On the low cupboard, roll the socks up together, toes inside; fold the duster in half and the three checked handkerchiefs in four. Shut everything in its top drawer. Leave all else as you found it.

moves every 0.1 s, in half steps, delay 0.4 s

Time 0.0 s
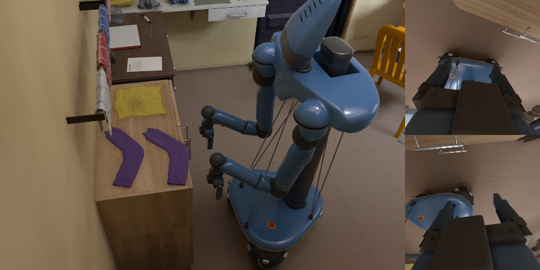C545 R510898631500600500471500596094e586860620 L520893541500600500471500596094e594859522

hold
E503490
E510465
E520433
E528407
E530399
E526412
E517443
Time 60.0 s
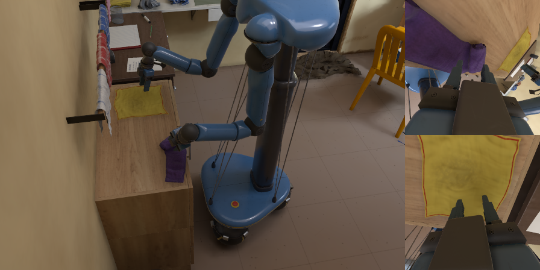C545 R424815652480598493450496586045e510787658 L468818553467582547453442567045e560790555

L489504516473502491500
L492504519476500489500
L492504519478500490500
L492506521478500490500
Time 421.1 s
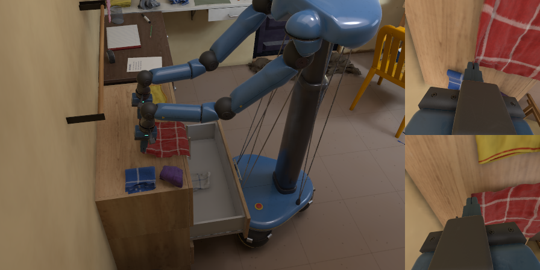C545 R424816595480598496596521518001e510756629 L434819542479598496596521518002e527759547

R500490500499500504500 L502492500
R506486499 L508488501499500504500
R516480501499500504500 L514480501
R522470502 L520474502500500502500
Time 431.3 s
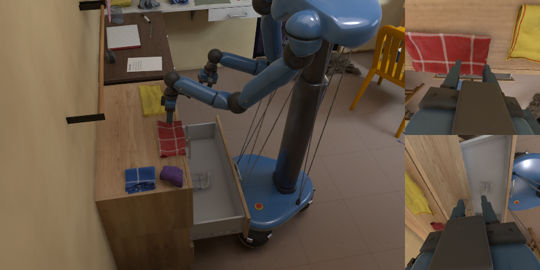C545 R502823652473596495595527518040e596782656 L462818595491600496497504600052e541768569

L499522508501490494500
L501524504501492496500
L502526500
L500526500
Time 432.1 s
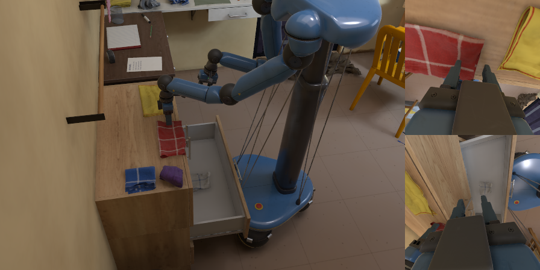C545 R502823652473596495595527518040e596782656 L459828601501600498482502598052e533761573

L500506500
hold
hold
hold
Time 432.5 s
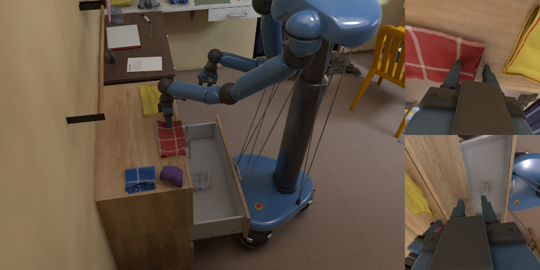C545 R502823652473596495595527518040e596782656 L459832601500600498482502598052e532760573

R500500500 L500504500502500500493
hold
hold
hold
hold
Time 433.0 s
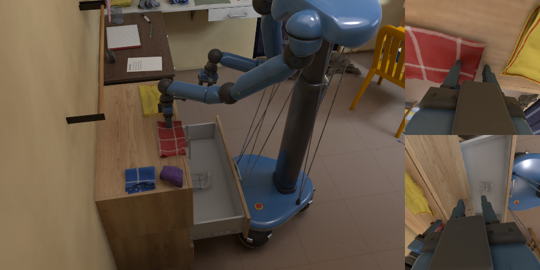C545 R502823652473596495595527518040e596782656 L459833601500600498482502598052e532760573

hold
L502504498500500500494
L503504494
L503504494500500498493
L503504492
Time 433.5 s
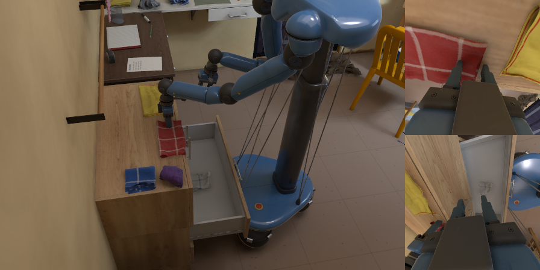C545 R502823652473596495595527518040e596782656 L459833601500600499482501598045e532760573

L503504492500500500494
L504504491
L503504492500500500495
L501504492
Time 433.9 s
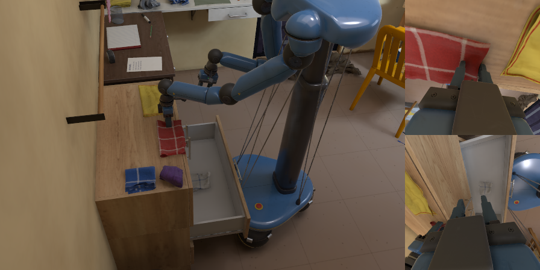C545 R502823652473596495595527518040e596782656 L459833601500600498482502598032e532760573

L501504492498500500494
L502504490
L503504492500500498493
L503504492498500498493
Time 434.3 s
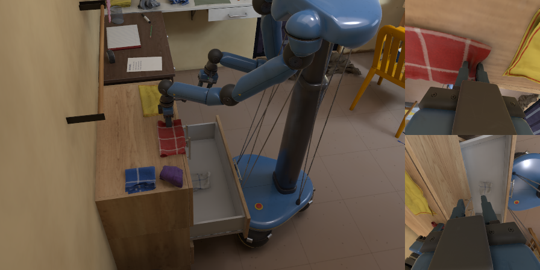C545 R502823652473596495595527518040e596782656 L460833599500600498482502598021e533761572

L502504490496500499495
L503504486494500499495
L504504489494500499495
L503504492498500500495
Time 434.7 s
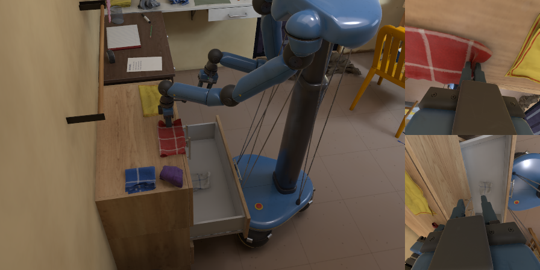C545 R502823652473596495595527518040e596782656 L460833598501600497482503598011e533762571

hold
hold
hold
hold
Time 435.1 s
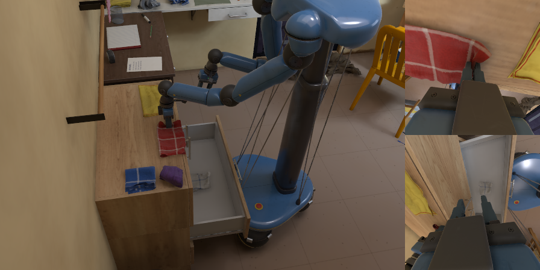C545 R502823652473596495595527518040e596782656 L460833596501600494482506598009e533762572

L502502498
L502500498
L500498498
L500496498
L501488496506500501500
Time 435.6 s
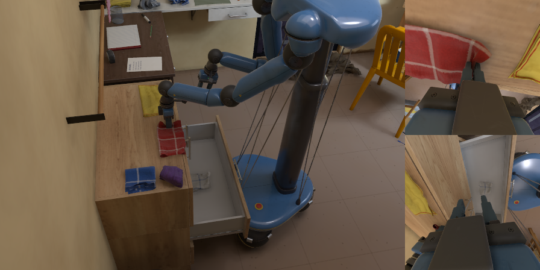C545 R502823652473596495595527518040e596782656 L460833596501600494482506598009e533762571

L501480494512500502500
L501478494516500501500
L503478494516500501500
L503478494516500503500
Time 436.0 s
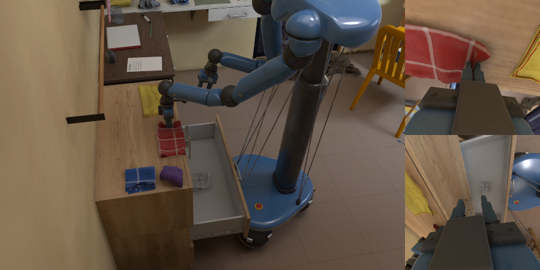C545 R502823652473596495595527518040e596782656 L460832596501600494482506598008e534762571

L503480494514500503500
L501486496508500501500
hold
hold
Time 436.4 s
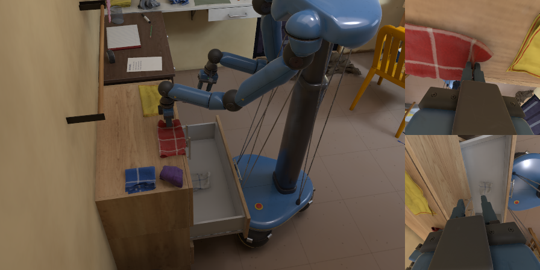C545 R502823652473596495595527518040e596782656 L460828594500600505482495598008e537766567

hold
L501486494506500501500
L503474486513500504500
L504472480515500505500
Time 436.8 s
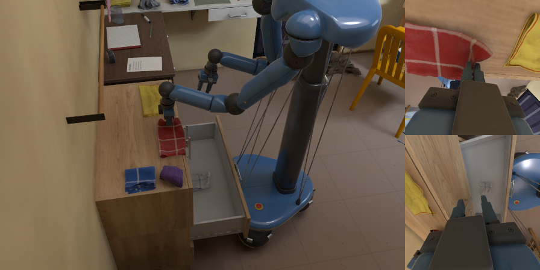C545 R502823652473596495595527518040e596782656 L461825594498599511482489598008e538768565

L504474478515500505500
L504478478515500505500
L504482476515500505500
L505486470515500505500
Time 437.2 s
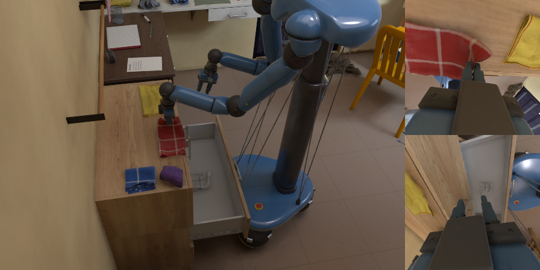C545 R502823652473596495595527518040e596782656 L461821592496598517482482597008e540769563

L506488467515500505500
L507490463515502505500
L507490461515502505500
L507492461515500507500
